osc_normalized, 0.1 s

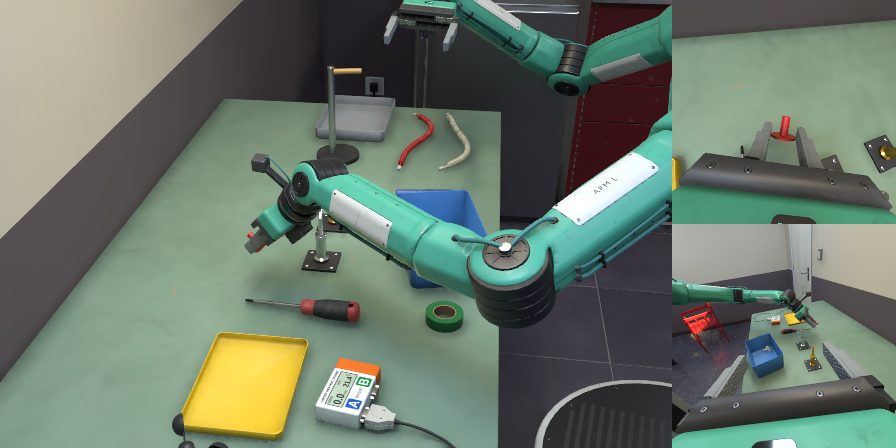R 634 -137 313, -4 96 -26, 100 5 4, 110. L 775 331 86, 64 -18 -74, -26 -97 1, 35. Camera 209 1399 822, 32 -80 -51, -93 -36 -2

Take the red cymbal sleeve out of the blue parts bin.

[0.000, 0.000, 0.000, 0.000, 0.000, 0.000, -1.00, 0.005, 0.004, -0.055, -0.001, -0.007, 0.016, 0.41]
